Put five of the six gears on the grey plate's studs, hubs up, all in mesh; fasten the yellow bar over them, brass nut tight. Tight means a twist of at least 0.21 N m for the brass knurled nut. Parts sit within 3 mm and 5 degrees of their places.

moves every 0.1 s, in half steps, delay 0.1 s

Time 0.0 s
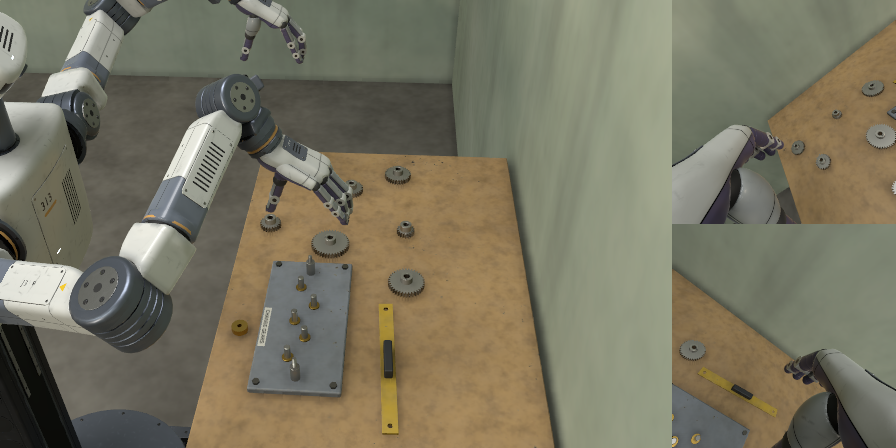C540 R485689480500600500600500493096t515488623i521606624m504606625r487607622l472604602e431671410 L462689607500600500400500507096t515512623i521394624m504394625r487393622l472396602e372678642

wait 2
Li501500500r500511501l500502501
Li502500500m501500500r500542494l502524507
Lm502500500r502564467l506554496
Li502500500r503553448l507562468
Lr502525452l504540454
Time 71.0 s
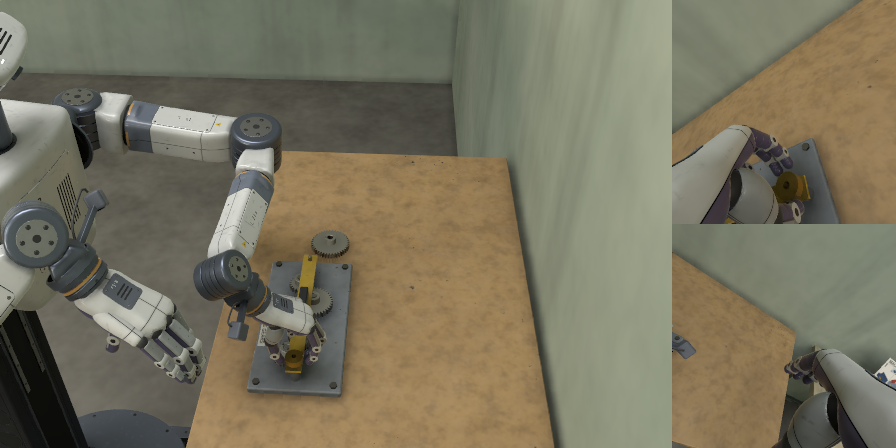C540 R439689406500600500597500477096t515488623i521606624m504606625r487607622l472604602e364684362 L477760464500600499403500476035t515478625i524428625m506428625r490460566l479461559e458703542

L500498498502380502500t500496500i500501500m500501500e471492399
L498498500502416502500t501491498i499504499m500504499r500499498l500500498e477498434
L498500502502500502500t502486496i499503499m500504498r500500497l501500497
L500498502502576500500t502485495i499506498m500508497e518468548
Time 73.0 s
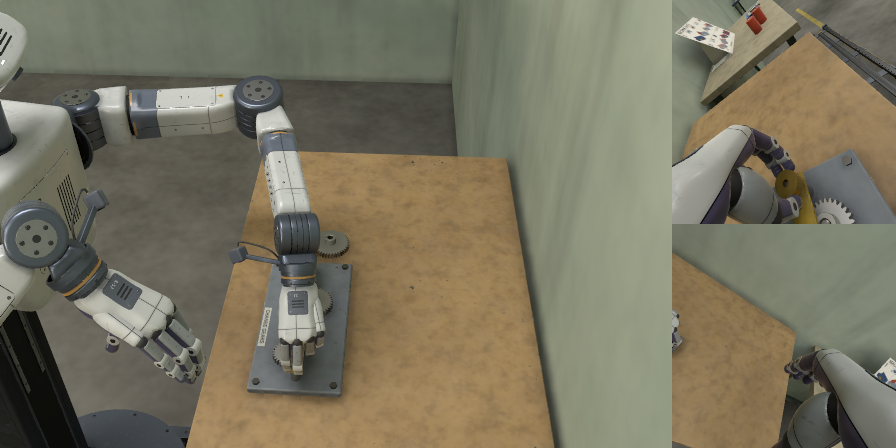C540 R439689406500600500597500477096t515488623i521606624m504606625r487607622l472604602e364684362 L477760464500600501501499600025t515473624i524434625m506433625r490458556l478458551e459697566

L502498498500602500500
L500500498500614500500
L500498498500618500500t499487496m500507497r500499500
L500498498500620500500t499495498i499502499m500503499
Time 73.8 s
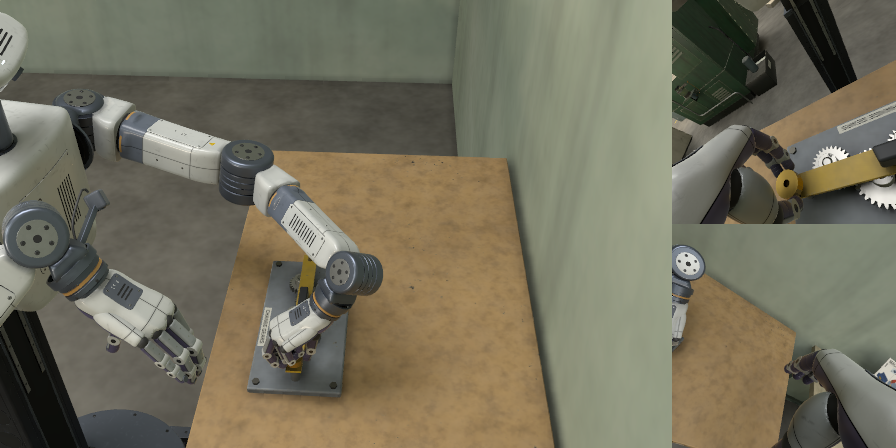C540 R439689406500600500597500477096t515488623i521606624m504606625r487607622l472604602e364684362 L477760464500600499599500514029t516475624i524432625m507432625r490458556l478458551e454707527

Li500499500
hold
Lr500500503l501502502
L500500500502496500500t499501500i500499500r500501504l500501503
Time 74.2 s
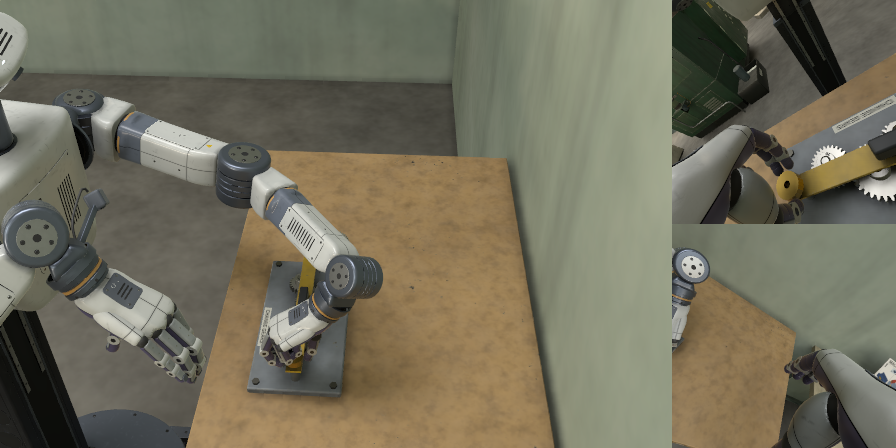C540 R439689406500600500597500477096t515488623i521606624m504606625r487607622l472604602e364684362 L477760464500600499600500510033t516477624i524429625m507429625r490458556l478458551e454706526

L502502500502462500500r500503505l501502506
L502502502500418500500r500501506l500500504e527516599
L502500504500390500500
L501498504498380500500r500499503l500500502
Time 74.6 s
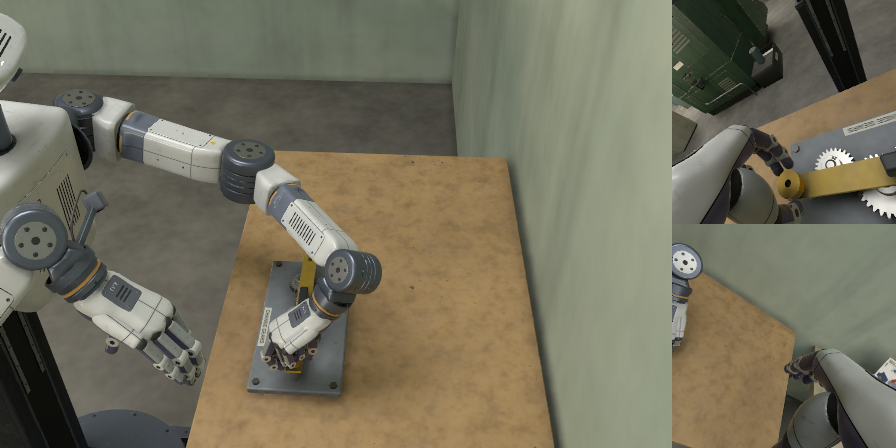C540 R439689405500600500597500477096t515488623i521606624m504606625r487607622l472604602e364684362 L477760464500600501594499535035t515478624i524429625m507429625r490461562l478460556e456708534

L498498502498386500500r500500502e506508626
L498498500498390500500r500500502e502482611
L498498498498400500500l500500501
L498500498498408500500e500458561
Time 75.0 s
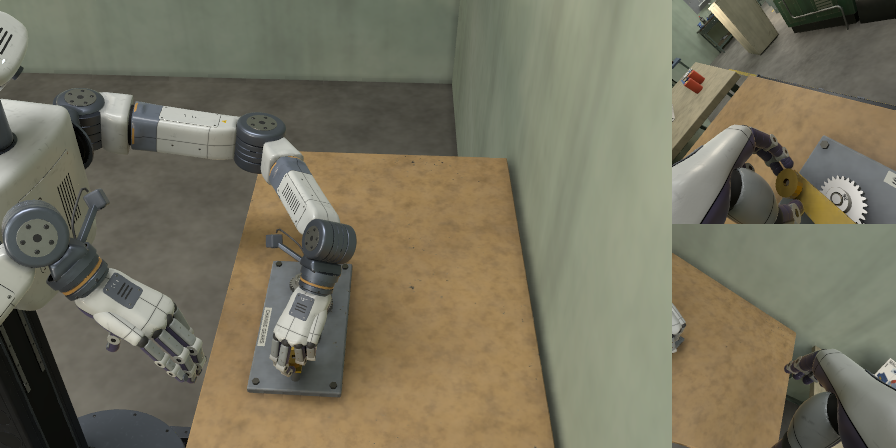C540 R439689406500600500597500477096t515488623i521606624m504606625r487607622l472604602e364684362 L478760464500600501541499591035t515478624i524428625m507429625r490460565l478460558e458709559

L498500500498416500500l501500501
L500498500498420498500e499474524
L498500500498420500500l501501501e498498514
L500500498498420500500
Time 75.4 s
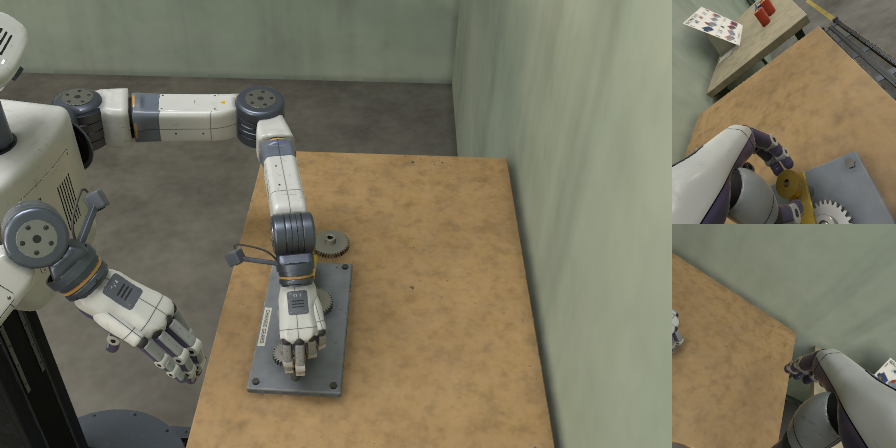C540 R439689406500600500597500477096t515488623i521606624m504606625r487607622l472604602e364684362 L477760464500600501481499598035t515478624i524428625m507429625r490460566l479460559e458701568

L500500498500416500500
L500500498500406500500
L500500500500396500500
L502498498500390498500e504510421
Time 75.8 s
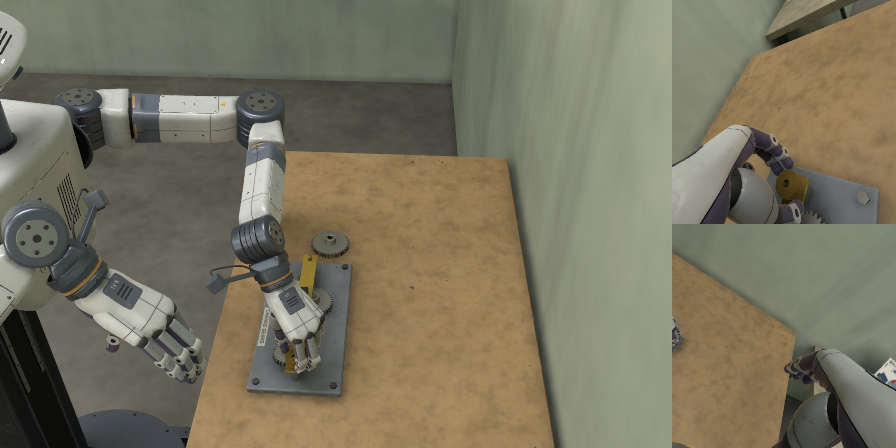C540 R439689406500600500597500477096t515488623i521606624m504606625r487607622l472604602e364684362 L477760464499600500429499570035t515478624i524428625m507429625r490460566l479461560e459703565

L502498498502384500500
L500500500502380500500
L498502500502378502500e487516385
L498502500504378501500e483486385
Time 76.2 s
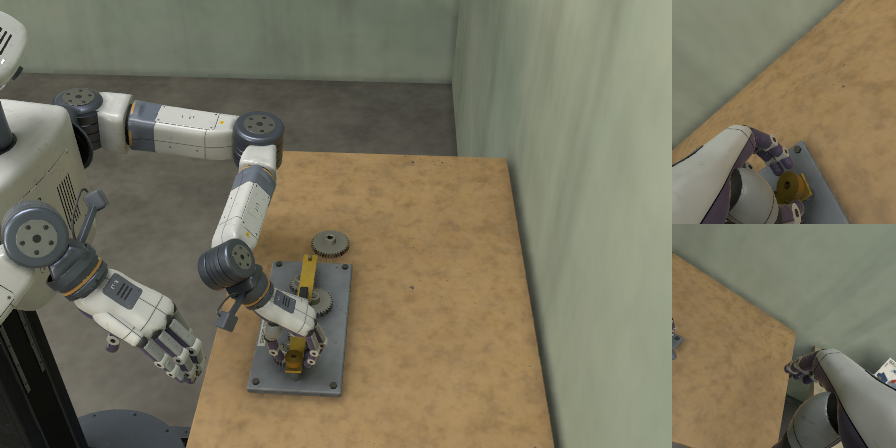C540 R439689406500600500597500477096t515488623i521606624m504606625r487607622l472604602e364684362 L477760464500600499400500499035t515478624i524428625m507429625r490460566l479461560e458706548

L500500500504378501500t500492500i500507500m500508500e478468390
L500498500504380499500t500498500i499500500m500501500e473476399
L498500500502408500500t501492499i499503500m500503499r500500498l500500498e477480428
L498500500502490500500t502488497i499503499m499504498r500500497l500500497e498470484
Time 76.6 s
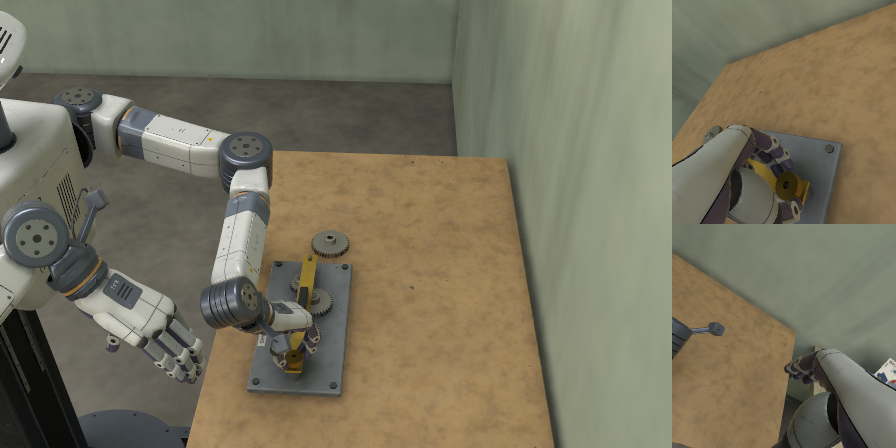C540 R439689406500600500597500477096t515488623i521606624m504606625r487607622l472604602e364684362 L477760464500600499434500425028t515475624i524432625m507432625r490460566l479461560e454703527

L502498502500570500500t502483495i499508498m499508497l501500497
L501500504500612502500t501485496r500500497l501499497e528460579
L502498504500620502500r500500497
L502498502500620500500i500506499l500500498
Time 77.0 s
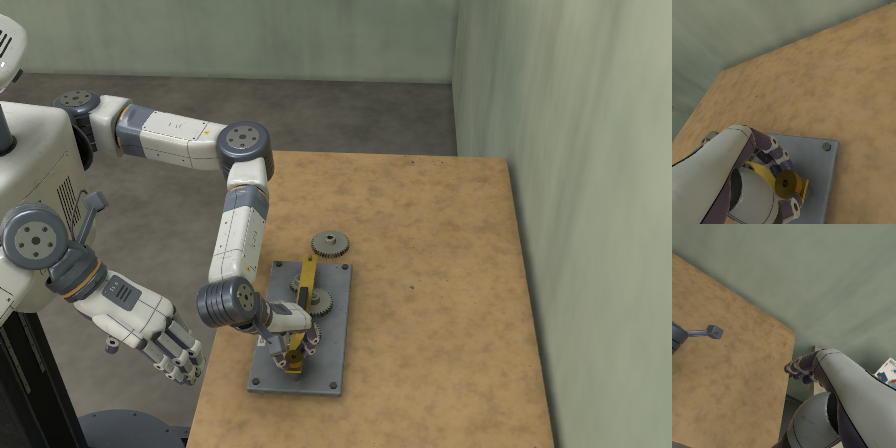C540 R439689406500600500597500477096t515488623i521606624m504606625r487607622l472604602e364685362 L477760464500600500417500445024t516472624i523433625m505433624r490460563l479461557e456697531

L502498502500620500500t499485496r500500497l500500498e515474603
Re496496499 L502498502500620500500l500500498
L502498502498618500500e502486596
L502498502498610498500t498485496i499505499r500499497l500499498
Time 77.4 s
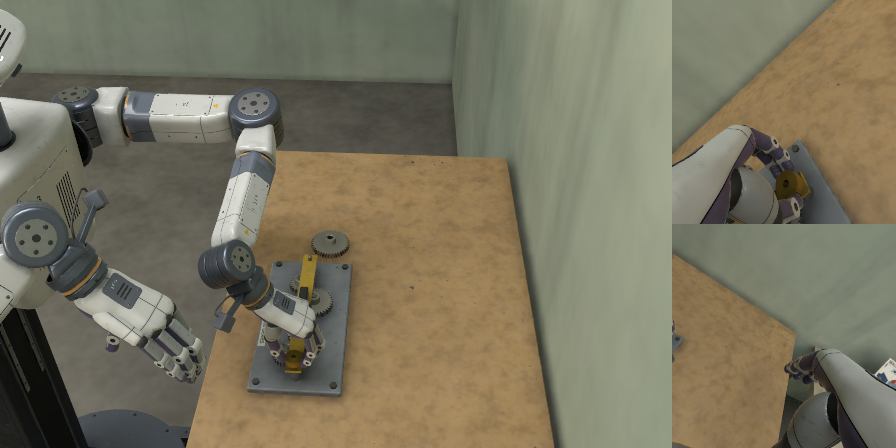C540 R439689406500600500597500477096t515488623i521606624m504606625r487607622l472604602e363683362 L477760464499600501403499524024t516473624i524434625m505433624r490460560l479460554e459691551

L502498500498602500500e495478557
L502500500498590500500
L502498500498580500500e495482527
L502498500498572500500r500499499l500499499
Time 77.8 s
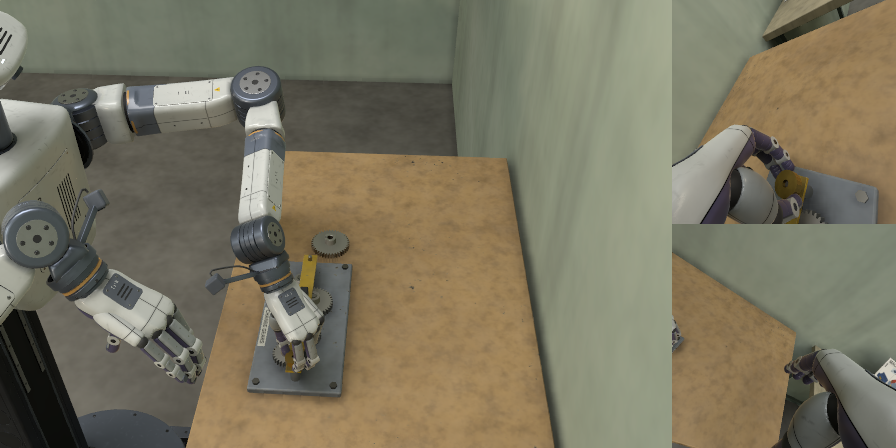C540 R439689406500600500597500477096t515488623i521606624m504606625r487607622l472604602e364684362 L477760464499600501442499582024t516472624i524433625m505433624r490459557l478459552e459688564

L504498499498570500500
L504498498498568500500e503558508
L504498498498570500500r499499499e500586500
L502498498498572500500e498596484
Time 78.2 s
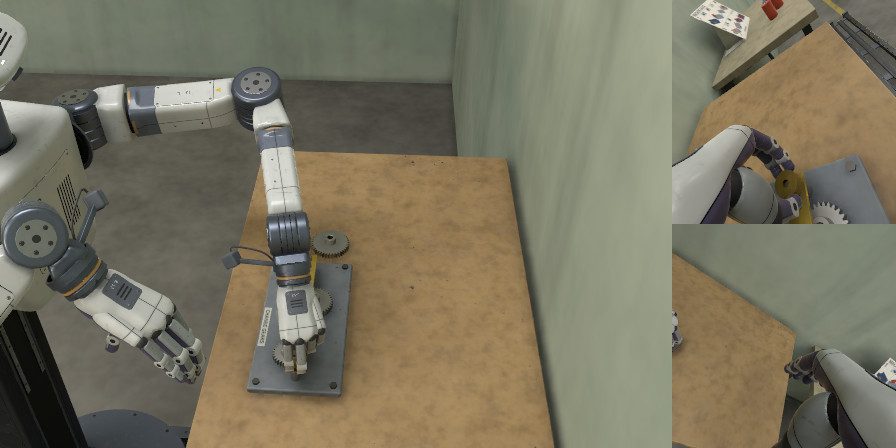C540 R439689406500600500597500477096t515488623i521606624m504606625r487607622l472604602e364684362 L477760464500600501488499599024t515472624i523433625m505433624r490458556l478458551e459692566

L502498498498584500500e495592460
L502498498498600500500
L502498498500614500500
L502498498500618500500t498487496m501506498r500499500
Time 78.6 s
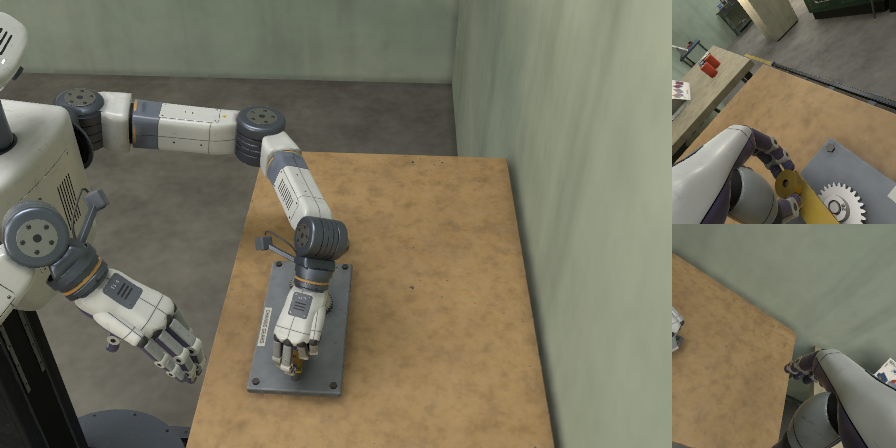C540 R439689406500600500597500477096t515488623i521606624m504606625r487607622l472604602e364684362 L477760465500600500545499590024t515472624i524433625m505433624r490458556l478458551e458709559

L499498496500622500500t499494498i500503499m500503499
L499498496500618502500t500501500i500499500m500499500r500501500
L498498498500554502500t500503500i500497500m499498500r500501500e487482431
L498498498500466502500t500503500m500497500
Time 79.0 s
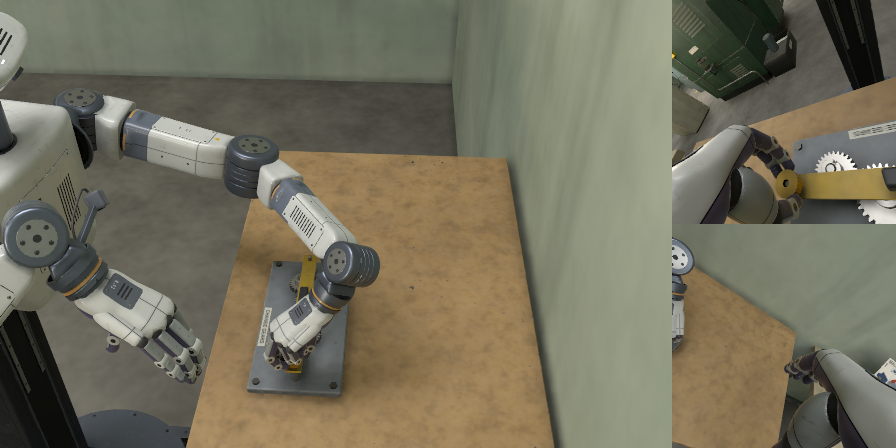C540 R439689406500600500597500477096t515488623i521606624m504606625r487607622l472604602e364684362 L477760464501600500596500529026t516473624i524432625m506432624r490457556l478458551e455708533

L501500504502404500500i500498500m500498500
L501500506500384500500e516516637
L500498502498382500500
L498498498498390500500t500501500i500499500r500501502l500501502e502488609
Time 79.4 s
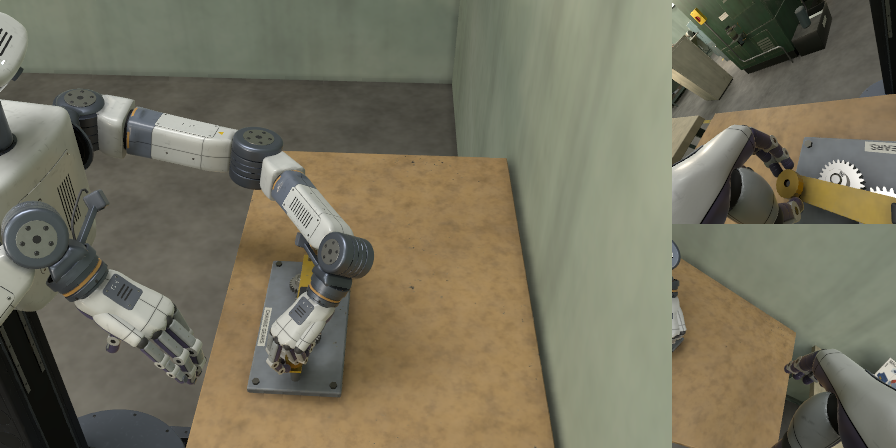C540 R439689406500600500597500477096t515488623i521606624m504606625r487607622l472604602e364684362 L478760464501600501573499568031t516476624i524430625m506430624r490458556l478458551e458710548

L498498496498398500500e501470583
L498500498498410500500m500499500r500500503l500501504
L500500500498418500500t500501500r500500503
L500500500498420500500m501499500r500501506l501500503
